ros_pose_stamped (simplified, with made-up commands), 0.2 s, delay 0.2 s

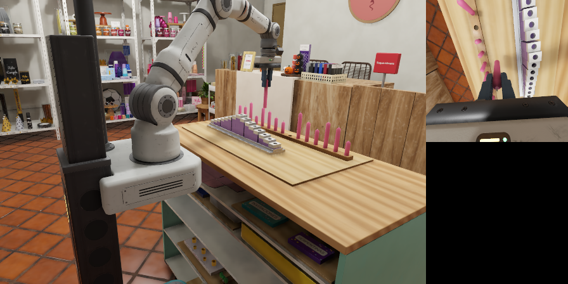R 667 200 244, 0 0 -100, -100 10 0, 15. Base. Camera -245 -820 409, 50 81 -31, 85 -52 1
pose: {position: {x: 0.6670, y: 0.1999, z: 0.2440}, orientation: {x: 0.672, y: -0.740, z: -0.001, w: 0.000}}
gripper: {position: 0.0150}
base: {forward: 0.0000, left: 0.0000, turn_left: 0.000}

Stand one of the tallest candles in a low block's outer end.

pose: {position: {x: 0.6209, y: 0.2891, z: 0.2534}, orientation: {x: 0.655, y: -0.756, z: 0.000, w: -0.003}}
gripper: {position: 0.0095}
